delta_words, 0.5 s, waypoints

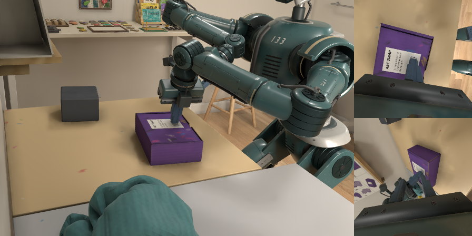R 68 335 1055, -64 45 -62, 46 87 16, 40. L 23 403 954, -10 94 33, 96 0 29, 0. Base. Camera 1275, 3 39 92, 100 -7 0

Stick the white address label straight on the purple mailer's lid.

R right 0 L right 12 up 46 near 23 open 40
